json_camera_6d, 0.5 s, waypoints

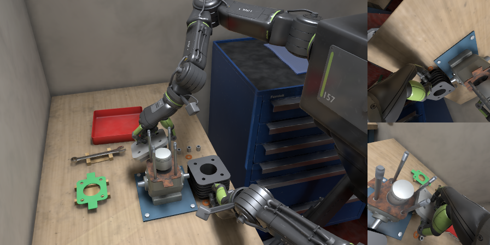R -82 59 952, -1 79 62, -98 12 -17, 29, tips 22 17 106, 16 77 107, 6 43 74, -9 40 65, -21 39 59. L 84 165 871, -24 -47 85, -3 -87 -49, 14, tips 17 -54 116, 23 -86 126, 6 -79 124, -10 -43 56, -22 -42 51. Base. Camera 706, 0 -82 -57
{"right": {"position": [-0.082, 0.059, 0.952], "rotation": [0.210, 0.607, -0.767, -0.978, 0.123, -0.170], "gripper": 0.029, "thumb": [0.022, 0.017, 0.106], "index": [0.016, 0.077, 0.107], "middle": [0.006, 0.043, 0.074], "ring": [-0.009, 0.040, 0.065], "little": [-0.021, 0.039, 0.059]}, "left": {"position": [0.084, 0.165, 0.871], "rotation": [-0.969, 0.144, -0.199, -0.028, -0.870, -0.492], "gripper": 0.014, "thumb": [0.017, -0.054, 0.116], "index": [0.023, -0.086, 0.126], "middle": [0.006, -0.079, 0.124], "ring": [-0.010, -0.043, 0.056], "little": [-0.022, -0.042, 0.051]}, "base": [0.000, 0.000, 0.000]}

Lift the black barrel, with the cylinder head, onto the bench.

{"right": {"position": [-0.080, 0.059, 0.951], "rotation": [0.214, 0.594, -0.776, -0.977, 0.127, -0.172], "gripper": 0.014, "thumb": [0.023, 0.013, 0.098], "index": [0.016, 0.077, 0.108], "middle": [0.006, 0.044, 0.074], "ring": [-0.009, 0.040, 0.066], "little": [-0.021, 0.039, 0.059]}, "left": {"position": [0.084, 0.164, 0.872], "rotation": [-0.969, 0.143, -0.200, -0.029, -0.874, -0.484], "gripper": 0.000, "thumb": [0.018, -0.064, 0.114], "index": [0.023, -0.067, 0.124], "middle": [0.006, -0.069, 0.122], "ring": [-0.010, -0.043, 0.056], "little": [-0.022, -0.041, 0.051]}, "base": [0.000, 0.000, -0.003]}
